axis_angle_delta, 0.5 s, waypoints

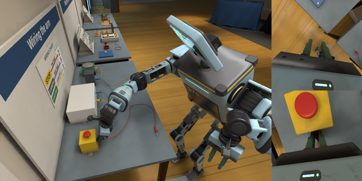R 746 -130 53, 35 -13 -93, -33 -94 1, 14. L 404 334 194, 20 5 -98, 20 -98 -1, 31. Base. Camera 842 462 818, -40 -69 -61, -86 51 -2

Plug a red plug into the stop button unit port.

right position: 0.1 0.1 0.1; rotation: -0.59 -0.78 0.20 0.6; gripper: 2.9
left position: -0.1 0.0 0.0
base: 0.0 0.0 0.0
